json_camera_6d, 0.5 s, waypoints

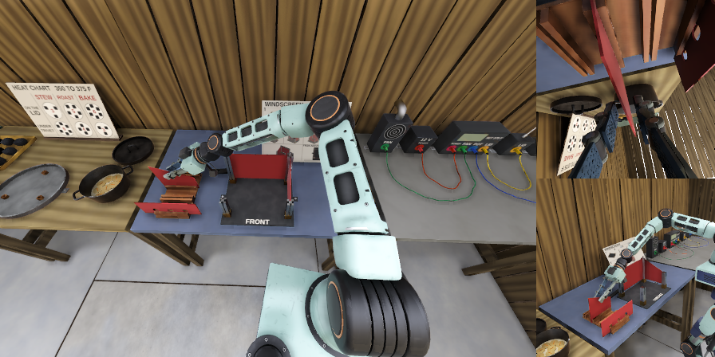R -385 -26 759, -83 29 48, -3 83 -55, 26. Head 11 54. Camera 728, 0 -59 -81
{"arm": {"position": [-0.385, -0.026, 0.759], "rotation": [0.564, 0.468, 0.681, -0.028, 0.835, -0.550], "gripper": 0.026}, "head": [0.192, 0.944]}

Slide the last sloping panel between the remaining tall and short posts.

{"arm": {"position": [-0.385, -0.023, 0.764], "rotation": [0.564, 0.467, 0.682, -0.028, 0.836, -0.549], "gripper": 0.026}, "head": [0.192, 0.943]}
